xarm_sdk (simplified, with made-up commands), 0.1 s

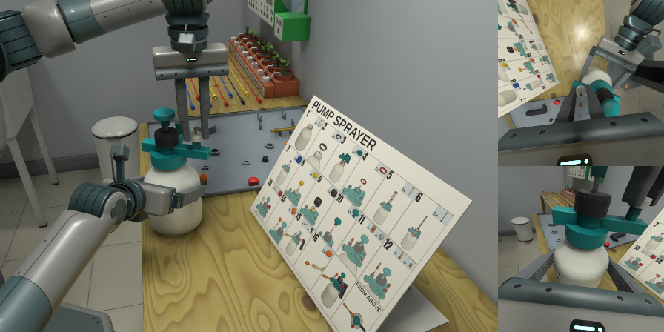R 456 189 93, 2 91 -42, 100 -2 0, 117. L 521 187 232, -1 0 -100, -86 -51 0, 25. Base. Camera 836 -485 593, -25 82 -51, 96 29 0
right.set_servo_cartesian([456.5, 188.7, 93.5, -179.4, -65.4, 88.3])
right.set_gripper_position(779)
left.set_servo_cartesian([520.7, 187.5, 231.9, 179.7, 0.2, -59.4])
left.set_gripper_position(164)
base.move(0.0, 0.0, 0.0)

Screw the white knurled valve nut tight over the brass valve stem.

right.set_servo_cartesian([456.2, 188.4, 93.6, -179.0, -65.4, 88.0])
right.set_gripper_position(714)
left.set_servo_cartesian([521.1, 186.8, 231.9, 179.7, 0.2, -100.4])
left.set_gripper_position(124)
